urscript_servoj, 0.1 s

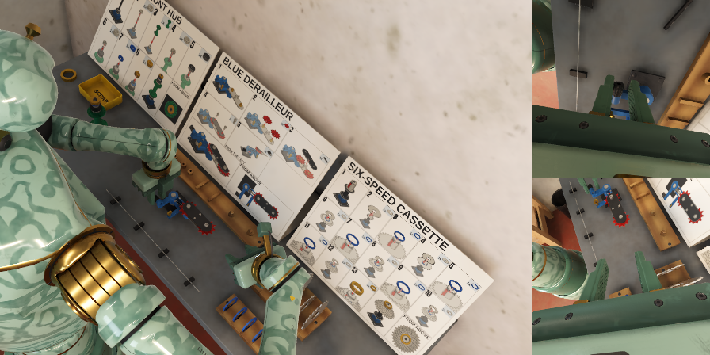R joints 21 71 -40 116 -94 57 -72, 366 -236 171, 16 69 -71, 98 -21 1, 38. L joints 31 13 -55 97 78 -130 13, 367 61 54, -1 1 -100, 100 -1 -1, 22. Torso joints 456. Base. Camera -140 -610 1314, 49 34 -80, 71 -69 14
servoj([0.3646, 1.2370, -0.7008, 2.0202, -1.6447, 0.9987, -1.2631]) # right
rq_move(166) # right
servoj([0.5477, 0.2329, -0.9562, 1.6949, 1.3696, -2.2638, 0.2330]) # left
rq_move(205) # left
set_torso([0.456])
set_base([0.000, 0.000, 0.0000])

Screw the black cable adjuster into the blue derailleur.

servoj([0.3673, 1.2344, -0.7015, 2.0166, -1.6450, 1.0025, -1.2650]) # right
servoj([0.5370, 0.2306, -0.9598, 1.6612, 1.3135, -2.2040, 0.1798]) # left
rq_move(207) # left
set_base([0.000, 0.000, -0.0001])
